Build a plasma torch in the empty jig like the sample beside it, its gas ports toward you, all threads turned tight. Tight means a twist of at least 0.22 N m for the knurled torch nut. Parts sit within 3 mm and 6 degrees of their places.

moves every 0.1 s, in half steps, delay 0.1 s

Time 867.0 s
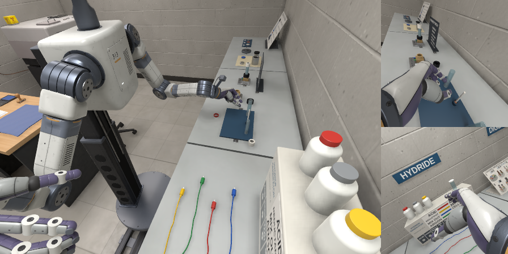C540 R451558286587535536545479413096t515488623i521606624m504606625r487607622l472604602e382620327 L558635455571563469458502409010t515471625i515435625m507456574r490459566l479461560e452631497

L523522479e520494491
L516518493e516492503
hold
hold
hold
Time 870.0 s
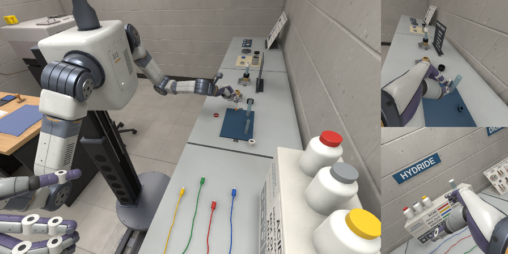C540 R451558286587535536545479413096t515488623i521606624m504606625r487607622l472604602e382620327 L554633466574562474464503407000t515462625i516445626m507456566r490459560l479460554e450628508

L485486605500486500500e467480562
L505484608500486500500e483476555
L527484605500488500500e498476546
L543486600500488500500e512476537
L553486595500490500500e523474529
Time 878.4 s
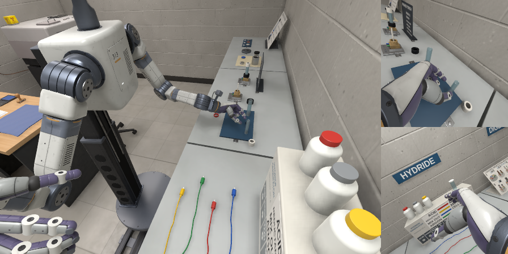C540 R451558286587535536545479413096t515488623i521606624m504606625r487607622l472604602e382620327 L557644432563559449436502423018t515476625i515430626m506456574r490460566l478461560e454630496

L523524483t500494500i500506500
L519520487
L512514491t500494500i500506500
L506508496t499495500i500506500
L502502498t499495500i500506500
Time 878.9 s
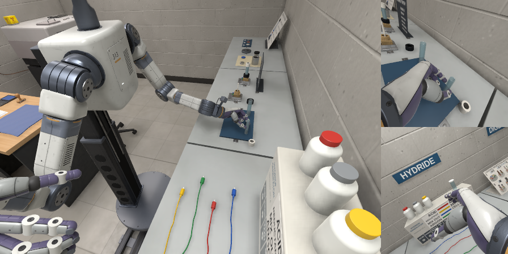C540 R451558286587535536545479413096t515488623i521606624m504606625r487607622l472604602e382620327 L562649428563559449435503424010t515471625i515435626m506456574r490460566l478461560e457630491

Lt500495500i501506500
Lt500499500i500505500
Lt501495498i501506498r500500499
Lt501490496i501509496m500500497r500500497l501500498
Lt502486495i502511495
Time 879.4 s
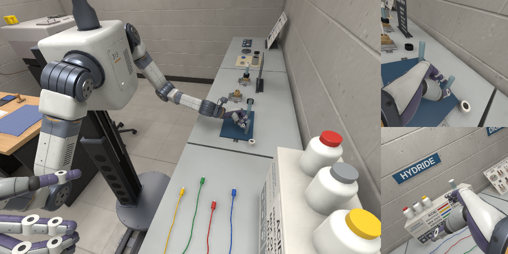C540 R451558286587535536545479413096t515488623i521606624m504606625r487607622l472604602e382620327 L562649428563559449435503424005t515468625i516441626m506456574r490460566l478461560e457630491

Lt501487496i502511496m500500497r500500497l501500497
Lm500500497r500500497
L500488500m500500497l501500498
L500466500m500500497r500500497l500500498e512494507
L501448514500498500500
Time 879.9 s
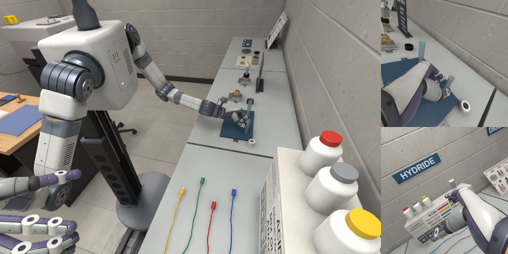C540 R451558286587535536545479413096t515488623i521606624m504606625r487607622l472604602e382620327 L562649428563559449435503424003t515466624i516441625m506456570r490460561l479461556e457630491

L502446540500492500500m500500497r500500497l500500498
L505454568500486500500
L504464590500480500500t502488497m500500497r499499498l500499498e494496538
L505470602500478500500e492494544
L505472606500476500500m500500497r500499499l500499498e490494542
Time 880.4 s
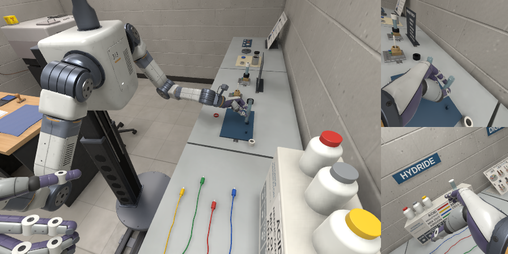C540 R451559286587535536545479413096t515488623i521606624m504606625r487607622l472604602e382620327 L563637440567559455442503418003t514466624i516441625m507456566r490460558l479460553e458628497

L505472604500476500500e492494540
L505472604500476500500m500499498r500499499l500499499e492492540
L507472606500478500500e494490538
L507472604500478500500e494488536
L507472606500476500500t503489496r500499499e496488536
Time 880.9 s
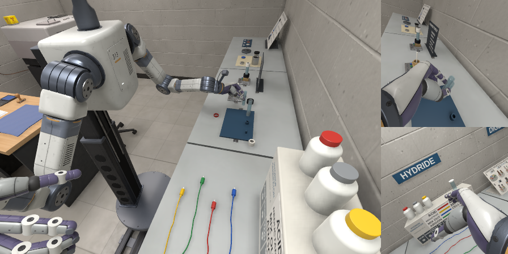C540 R451558286587535536545479413096t515488623i521606624m504606625r487607622l472604602e382620327 L565630467575559469460503409003t514466624i516441625m507455562r490458557l478459551e456626507

L505472606500476500500e498486534
L505472606500476500500e500486532
L507472604500476500500e503486530
L507470602500476500500e505484528
L507472600500478500500e505482528
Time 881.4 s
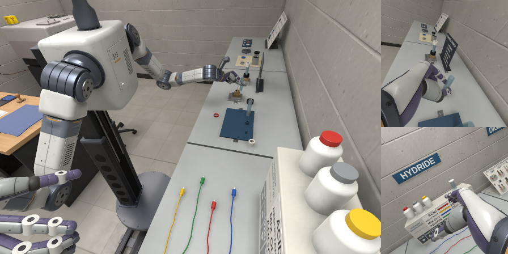C540 R451559286587535536545479413096t515488623i521606624m504606625r487607622l472604602e382620327 L567623494579559485479503402003t516466624i516441625m507455562r490458556l478458551e455623516

L505476592500480500500e505484524
L504484578500482500500e503488520
L503498554500488500500
L501518526
L500524506
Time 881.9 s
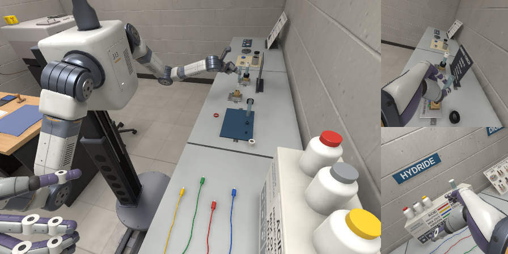C540 R451558286587535536545479413096t515488623i521606624m504606625r487607622l472604602e382620327 L568618516581559497495502400003t516466624i516441625m507455562r490458556l478458551e456619522

L500516500
hold
hold
hold
L498504496504498498500
L496508494506500494500
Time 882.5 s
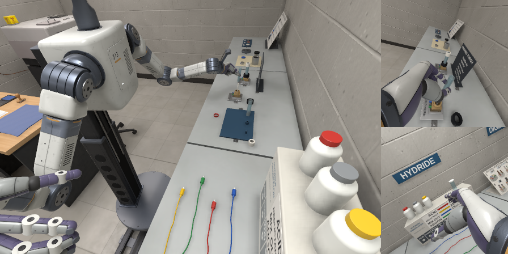C540 R451558286587535536545479413096t515488623i521606624m504606625r487607622l472604602e382620327 L568621517581559498495502400003t516466624i516441625m507455562r490458556l478458551e455620521

L498514494
L500518498
L500526500
L498536500
L498546500e490506498
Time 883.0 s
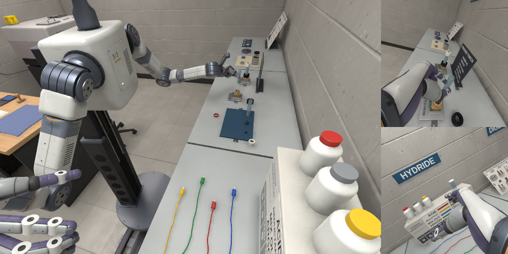C540 R451558286587535536545479413096t515488623i521606624m504606625r487607622l472604602e382620327 L568625516582557499495505400003t516466624i516441625m507455562r490458556l478458551e453622521

L500550500e490506496
L500548502e490506494
L500544500e492506494
L500534500
L500524500
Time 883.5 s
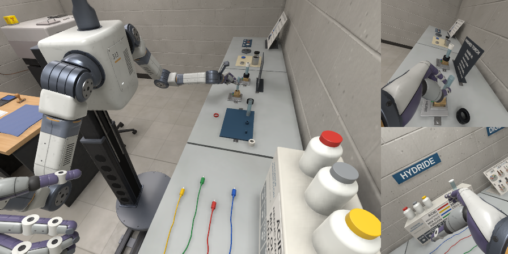C540 R451558286587535536545479413096t515488623i521606624m504606625r487607622l472604602e382620327 L568637516582557499495505400003t516466624i516441625m507455562r490458556l478458551e450623519

L500512500
hold
hold
hold
L498502500
L498504500
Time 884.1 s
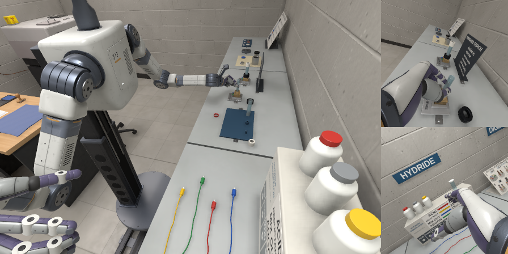C540 R451558286587535536545479413096t515488623i521606624m504606625r487607622l472604602e382620327 L568640516582557499495505400003t516466624i516441625m507455562r490458556l478458551e450624519

L500508500
L500510500
L500510500t501489497
L500510500
L500510500
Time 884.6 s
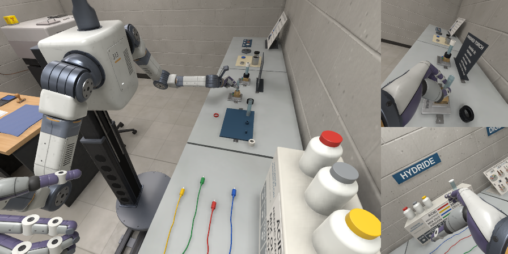C540 R451558286587535536545479413096t515488623i521606624m504606625r487607622l472604602e382620327 L568642516582557499495505400003t515466624i516441625m507455562r490458556l478458551e449624518

L500510500
L500510500
L500510500
hold
hold
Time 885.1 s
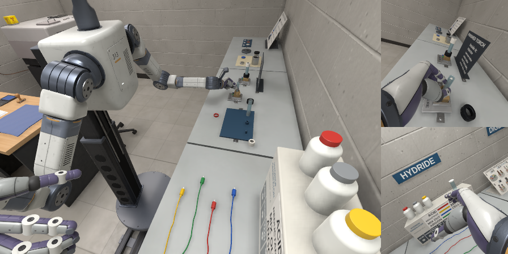C540 R451558286587535536545479413096t515488623i521606624m504606625r487607622l472604602e382620327 L568644516582557499495505400003t515466624i516441625m507455562r490458556l478458551e449625518

L498502500
hold
L500502500
Lt501492498i501509497
Lt500497499i500503499
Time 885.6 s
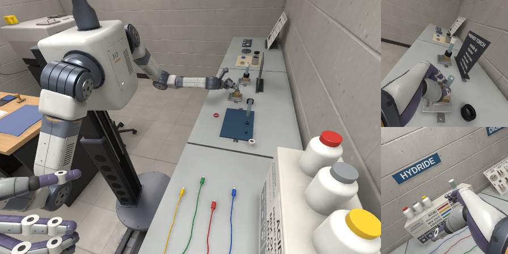C540 R451558286587535536545479413096t515488623i521606624m504606625r487607622l472604602e382620327 L567644516582557499495505400003t516466624i516441625m507455562r490458556l478458551e449625518

Lt500501500i500499500
Lt500503500i500497500
Lt500505500i500495500
Lt500513500i500487500m500501505r500500503l500501501
Lt500510500i500489500m500501504r500501504l501502505
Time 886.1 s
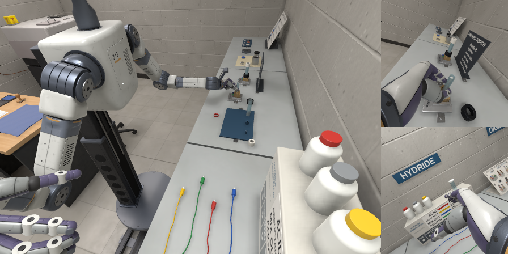C540 R451559286587535536545479413096t515488623i521606624m504606625r487607622l472604602e382620327 L568645516582557499495505400010t515471624i516436625m507455562r490458556l478459551e449625518

Lm500501508r500502507l500501504
Li499499500m500501507r500500504l500501503
Lm500500506r500500504l500500502
hold
Lm500500502l501500502
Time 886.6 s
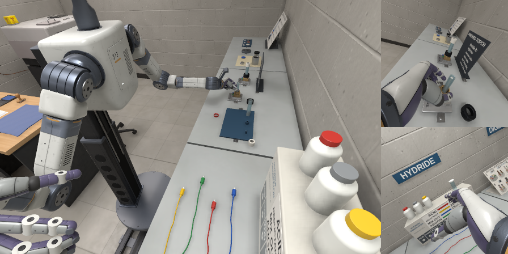C540 R451558286587535536545479413096t515488623i521606624m504606625r487607622l472604602e382620327 L568645516582557499495505400023t515480624i515427625m507456573r490459563l478460556e449625517

L498496500r500500502
L482484501r500501501l500500502
L466472496r500501501
L463466474500504500500e479500513
L472472449498508502500e490502502
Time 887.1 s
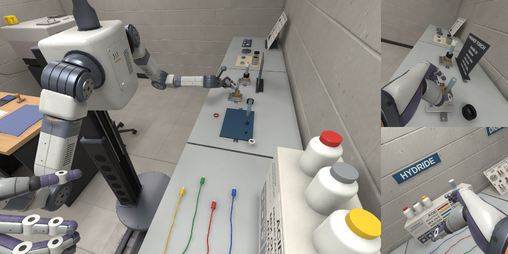C540 R451558286587535536545479413096t515488623i521606624m504606625r487607622l472604602e382620327 L563641516582557499495505400023t515480624i515427626m507457574r490460566l478460559e446625519

L488482419498512502500l501501501e503508484
L501494400498516502500e514512467
L507498388500518502500e520514457
L507498388498518502500e522512455
L507498388498518502500e522512453
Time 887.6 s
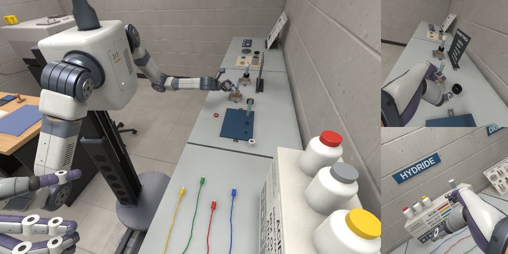C540 R451558286587535536545479413096t515488623i521606624m504606625r487607622l472604602e382620327 L561638493580558489483504402023t515480624i515427626m507457574r490460566l479461560e447627514

L507498392498518502500e524510453
L511502406498516502500e522506457
L516508423498512500500e522504461
L522516451e521500471
L527524475500502500500e519498479
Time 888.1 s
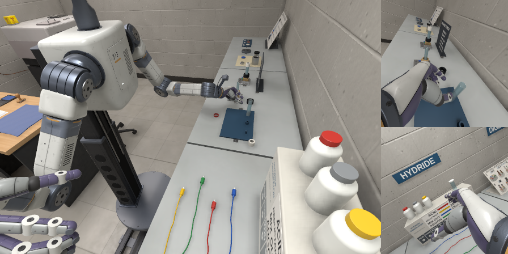C540 R451559286587535536545479413096t515488623i521606624m504606625r487607622l472604602e382620327 L564638469578559478471502404023t515480624i515427626m507457574r490460566l479461560e453629503

L520518493
hold
hold
hold
hold
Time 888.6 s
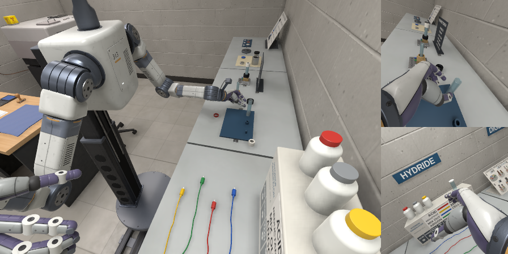C540 R451558286587535536545479413096t515488623i521606624m504606625r487607622l472604602e382620327 L567641467578559477471502404023t515480624i515427626m507457574r490460566l479461560e455629500

L510510498
L520520495500502500500
L526524491
L526524493t500495500i500506500
L522518495
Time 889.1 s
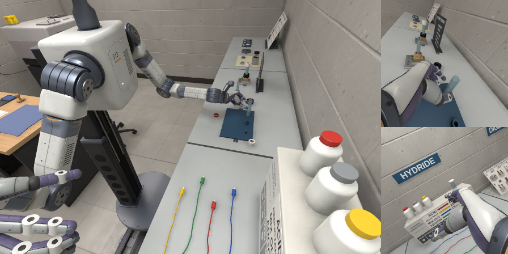C540 R451558286587535536545479413096t515488623i521606624m504606625r487607622l472604602e382620327 L571645466577559477470502405022t515479624i515427626m507457574r490460566l479461560e457628498

L514514497i500506500
L508508496t499496500i500506500
Li500506500
Lt500496500i501506500
Lt500496500i501506500
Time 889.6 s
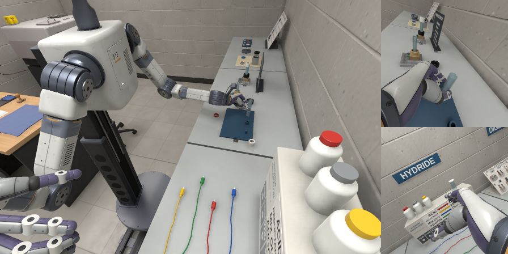C540 R451558286587535536545479413096t515488623i521606624m504606625r487607622l472604602e382620327 L574648465577559477470502405011t515473624i515437626m507457574r490460566l479461560e459628496

Lt500499500i500503499
Lt501494498i501507497m500500499r500500499l500499499
Lt501488497i502512496m500500497r500500497l500500497
Lt501485496i502513496
Li502513496m500500497r500500497l501500497
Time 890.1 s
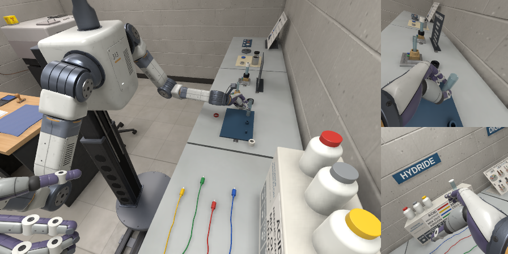C540 R451558286587535536545479413096t515488623i521606624m504606625r487607622l472604602e382620327 L574647465577559477470502405008t515472624i516440625m507456572r490460564l479461558e459628496

L500486500t502485496i502514495m500500497r500500497l501499497
L500464500m500500497
L499446512502498500500m500500497r500500497l500500498
L496442534502496500500m500500497l500500498e507492524
L491444562500492500500m500500497r499499497l500500498e502490538
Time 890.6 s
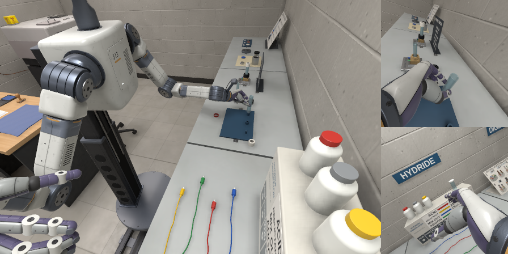C540 R451559286587535536545479413096t515488623i521606624m504606625r487607622l472604602e382620327 L574640467578559478471503404008t515471624i516440625m507456568r491460560l479460554e460627497

L488448584500488500500e496490548
L487452595500486500500m500500497l500499499e492490548
L487454597500484500500e492488548
L487452597500484500500m500499498r500499499l500499499
L487452597500486500500
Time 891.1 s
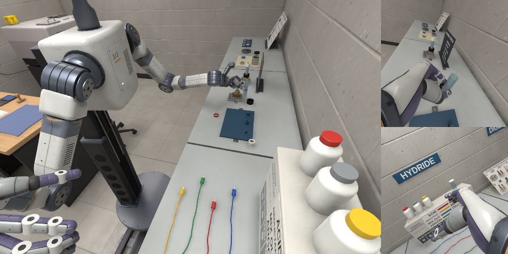C540 R451558286587535536545479413096t515488623i521606624m504606625r487607622l472604602e382620327 L571627489580559487481503402008t515471624i516440625m507456564r490459557l479459552e459625508

L489452598500486500500
L489456594500486500500r500499499l500499499e496482544
L490462584500486500500e496480540
L490470572500488500500e494484534
L494488550500492500500
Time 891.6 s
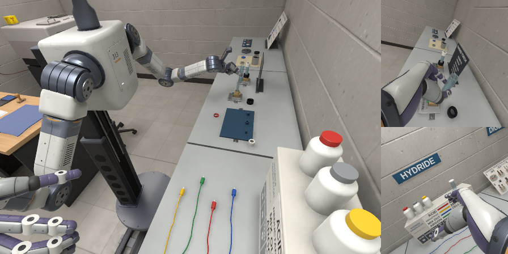C540 R451558286587535536545479413096t515488623i521606624m504606625r487607622l472604602e382620327 L568616512581559496493503400009t515471624i516440625m507455563r490458556l478458551e457621519

L497512526
L500522506
L500516500
hold
hold
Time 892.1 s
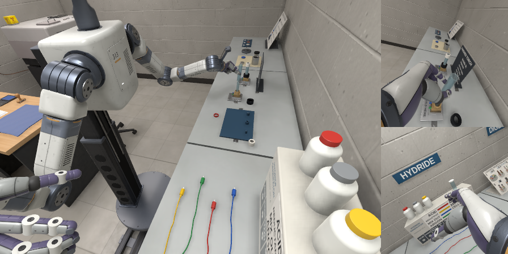C540 R451558286587535536545479413096t515488623i521606624m504606625r487607622l472604602e382620327 L568618517581559498495503400009t515471624i516440625m507455563r490458556l478458551e455620521

hold
L498504500496500498500
L498506500494500498500
L498512500494500498500
L500514500
L500524500
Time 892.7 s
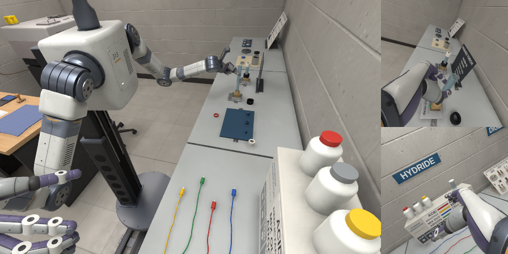C540 R451558286587535536545479413096t515488623i521606624m504606625r487607622l472604602e382620327 L567620517581558496495499400009t515471624i516440625m507455563r490458556l478458551e454621521

L500530500
L500540500
L500542500e488506499
L500542500e490504500
L500536500
